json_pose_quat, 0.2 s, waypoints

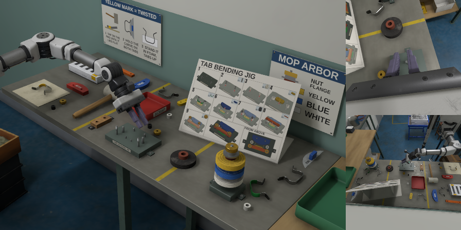R 727 -437 911, 12 -70 -70, -99 -17 0, 19. Base. Camera -86 -1632 1816, 54 67 -52, 79 -62 2
{"arm": {"position": [0.727, -0.437, 0.911], "rotation": [0.247, 0.704, -0.597, 0.294], "gripper": 0.019}, "base": [0.000, 0.000, 0.000]}

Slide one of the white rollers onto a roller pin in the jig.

{"arm": {"position": [0.727, -0.437, 0.910], "rotation": [0.247, 0.708, -0.592, 0.296]}, "base": [-0.003, -0.021, -0.005]}
